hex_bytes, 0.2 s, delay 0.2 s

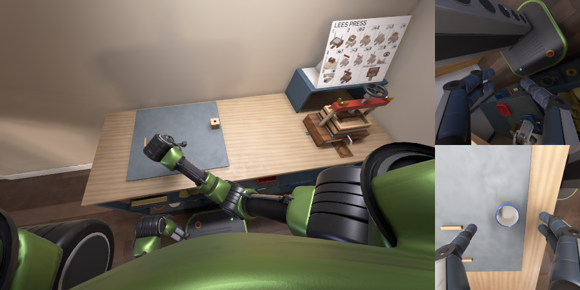R -215 666 312, 0 100 0, 22 0 -98, 106, tips 0 -62 146, 12 61 147, -12 61 147. L -163 809 -11, 51 82 -25, -65 56 51, 44, tips 0 31 146, 12 -30 147, -12 -30 147. Base. Head -9 60. Camera 1566, 0 87 50, 100 0 0

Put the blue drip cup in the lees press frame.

8017FD80780080080028B800800800800800800800800800800800800800800800A76800800800800800800800800800800800800800800
